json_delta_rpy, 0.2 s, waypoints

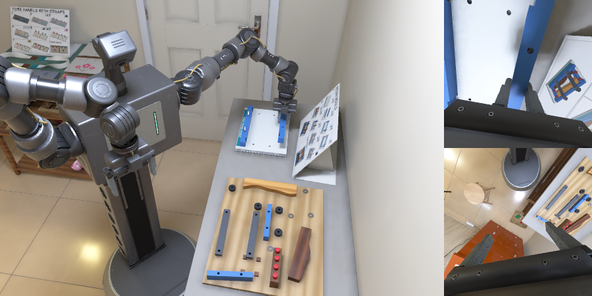R 364 -131 495, 0 0 -100, 0 100 0, 110. L 109 776 90, 0 0 -100, 76 65 0, 28. Base. Camera 1091 -397 1282, -58 46 -67, 63 77 -1

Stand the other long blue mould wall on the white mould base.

{"right": {"position": {"x": 0.1, "y": -0.1, "z": -0.1}}, "left": {"position": {"x": 0.1, "y": -0.8, "z": -9.3}, "grip": 0.14}}
